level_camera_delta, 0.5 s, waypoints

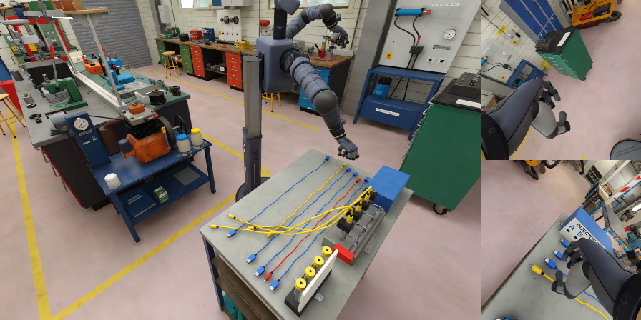R 558 739 991, 0 100 -4, 73 -3 -68, 13, tips 17 27 106, 18 67 108, 6 43 74, -10 40 66, -22 39 60. L 569 262 1444, 0 100 0, -98 0 -19, 13, tips 17 -27 106, 17 -67 107, 6 -43 74, -10 -40 66, -21 -39 60. Base. Camera 807, -3 59 81, 100 4 0

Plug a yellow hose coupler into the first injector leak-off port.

R512541525516508494501t500500500i500500500m500500501r500500500l501500499 L500500499500500500501t500500500i500500500m500500500r500500500l500500500 B500500500
